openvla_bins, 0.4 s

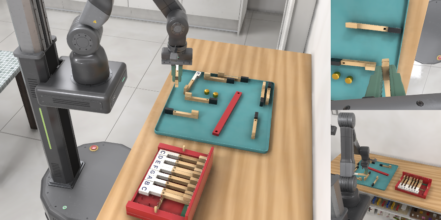R 44 -122 1469, 1 78 63, -100 -3 6, 11. Base. Camera 965, -1 -78 -63

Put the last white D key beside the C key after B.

130 171 67 128 91 98 0 128 128 128
